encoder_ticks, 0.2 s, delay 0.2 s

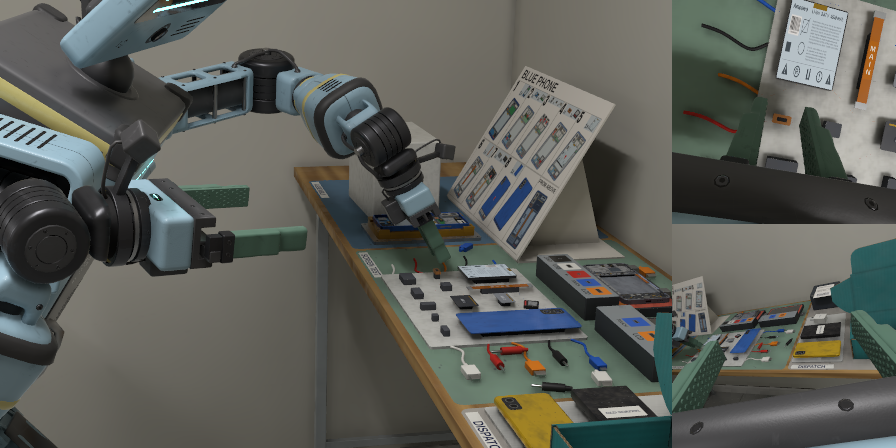R joints 15 48 68 138 -73 63 -5, 373 -395 297, 85 53 -7, 52 -85 -8, 110. L joints 132 55 -105 111 -115 72 75, 582 294 50, 46 10 -88, 22 -97 0, 30. Torso joints 337. Base. Camera 471 -1390 585, -3 96 -28, 100 3 1
2223,2596,2818,3616,1215,2767,1990,110,3545,2669,854,3313,745,2871,2900,30,337,0,0,2048

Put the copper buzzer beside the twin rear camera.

2223,2596,2818,3616,1215,2767,1989,110,3534,2655,851,3306,732,2885,2940,30,337,0,0,2048
